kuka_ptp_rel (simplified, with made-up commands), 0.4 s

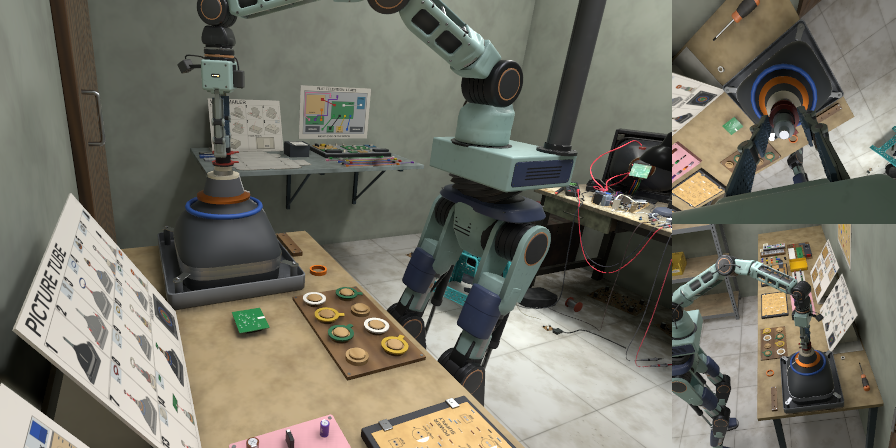R joints -2 57 -42 61 36 75 -12, 637 -189 300, -1 0 -100, -40 -92 0, 48. Torso joints 426. Base. Camera 857 801 480, -44 -83 -34, -89 45 6

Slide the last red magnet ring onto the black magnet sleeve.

PTP_REL {A1 0.01, A2 0.68, A3 0.67, A4 1.31, A5 0.40, A6 -2.09, A7 -0.49}
GRIP(59.0)
